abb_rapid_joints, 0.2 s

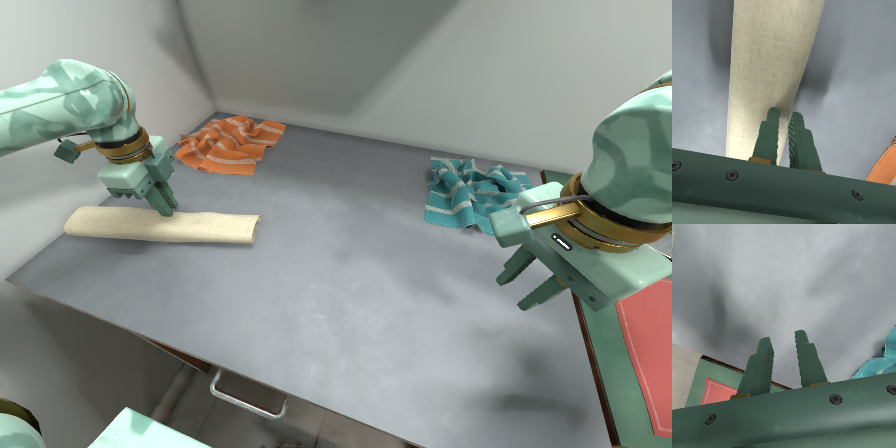R joints 111 41 -81 126 -123 121 -86, 432 -142 893, 0 0 -100, 77 64 0, 24. L joints 86 83 -69 111 124 -111 -14, 460 443 820, -1 0 -100, 97 23 -1, 12. Torso joints 163. Base. Head 18 50. Camera 223 24 1189, 61 20 -77, 31 -95 0
T_ROB_R: MoveAbsJ [111.1,40.6,-81.0,125.6,-122.5,121.0,-85.7], vmax, fine, tool0;
T_ROB_R: g_MoveTo 24.2;
T_ROB_L: MoveAbsJ [86.1,83.0,-68.9,110.5,124.0,-111.2,-13.5], vmax, fine, tool0;
T_ROB_L: g_MoveTo 11.8;
Set_torso [163.3];
Set_base [0.0,0.0,0.0];
Set_head [18.1,50.0];

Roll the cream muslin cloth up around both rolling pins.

T_ROB_R: MoveAbsJ [111.1,40.5,-81.0,125.5,-122.5,121.0,-85.7], vmax, fine, tool0;
T_ROB_L: MoveAbsJ [85.9,82.5,-68.8,109.6,123.4,-110.8,-14.2], vmax, fine, tool0;
Set_base [0.3,0.0,0.0];
